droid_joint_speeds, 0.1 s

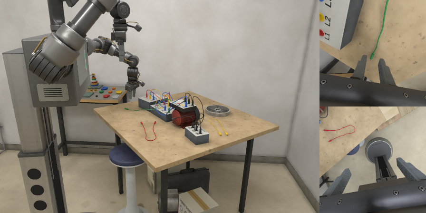R joints 138 -4 -87 109 -69 44 -147, 312 54 524, 0 0 -100, 0 -100 0, 110. L joints 82 80 -111 88 -67 -16 -123, 345 687 129, -6 28 -96, -67 -73 -17, 28. Torso joints 848. Base. Camera 366 -1183 709, 10 94 -34, 99 -10 0

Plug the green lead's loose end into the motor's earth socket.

[0.00, 0.00, 0.00, 0.00, 0.00, 0.00, 0.00, 0.00, -0.36, -0.14, -0.19, -0.75, 0.32, 0.36, -0.84, 0.74, 0.000, 0.000, 0.000, 0.00]
